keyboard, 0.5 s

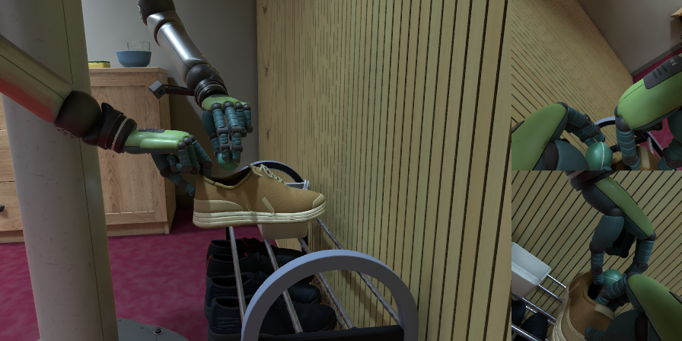R -107 175 649, 43 90 4, 90 -43 9, 3, tips 15 39 123, 23 58 124, 6 56 125, -10 43 56, -22 42 51. L -56 124 662, 16 89 -43, -35 45 82, 31, tips 15 -26 125, 22 -71 128, 4 -73 132, -9 -33 67, -20 -33 62. Camera 727, 0 22 97, 100 2 0

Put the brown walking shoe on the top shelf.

R> x3 L> z24 thumb 2 27 1 index -1 -8 -1 middle -1 -12 0
